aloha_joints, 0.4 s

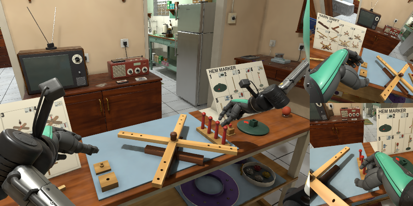R joints 63 77 -119 129 -14 -64 164, 352 -277 151, 47 34 -81, 61 -79 2, 18, tips 15 24 124, 15 71 126, 6 43 74, -10 41 66, -22 39 59. L joints -1 22 20 108 70 -73 15, 442 262 284, 7 -79 -61, -100 -9 0, 48, tips 15 -15 124, 21 -78 125, 4 -78 125, -12 -79 122, -27 -81 109. Torso joints 428. Base. Camera 62 443 552, 61 -68 -40, -75 -66 -2
[-0.023, 0.385, 0.352, 1.882, 1.214, -1.283, 0.258, 0.50, 0.015, -0.015, 0.124, 0.021, -0.078, 0.125, 0.004, -0.078, 0.125, -0.012, -0.079, 0.122, -0.027, -0.081, 0.109, 1.099, 1.342, -2.070, 2.246, -0.244, -1.125, 2.865, 0.19, 0.015, 0.024, 0.124, 0.015, 0.071, 0.126, 0.006, 0.043, 0.074, -0.010, 0.041, 0.066, -0.022, 0.039, 0.059, 0.428, 0.000, 0.000, 0.000]

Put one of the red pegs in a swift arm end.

[-0.025, 0.384, 0.352, 1.886, 1.213, -1.282, 0.259, 0.50, 0.015, -0.015, 0.124, 0.021, -0.078, 0.125, 0.004, -0.078, 0.125, -0.012, -0.078, 0.122, -0.027, -0.081, 0.109, 1.025, 1.372, -2.059, 2.216, -0.355, -1.088, 2.967, 0.09, 0.015, 0.027, 0.124, 0.016, 0.064, 0.125, 0.006, 0.044, 0.074, -0.010, 0.041, 0.066, -0.022, 0.039, 0.059, 0.429, 0.000, 0.000, 0.000]
